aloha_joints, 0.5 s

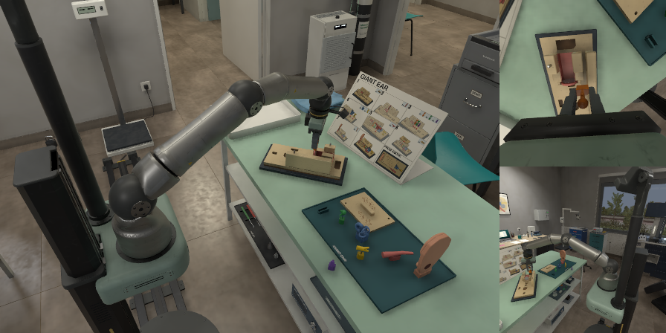R joints -9 60 14 53 -13 69 64, 708 178 143, -1 0 -100, -68 -73 1, 23. Torso joints 571. Base. Camera 47 -720 920, 31 71 -63, 91 -42 -2
[-0.157, 1.040, 0.240, 0.921, -0.220, 1.212, 1.114, 0.21, 0.571, 0.000, 0.000, 0.000]

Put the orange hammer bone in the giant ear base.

[-0.235, 1.197, 0.224, 0.789, -0.220, 1.175, 1.166, 0.00, 0.571, 0.000, 0.000, 0.000]
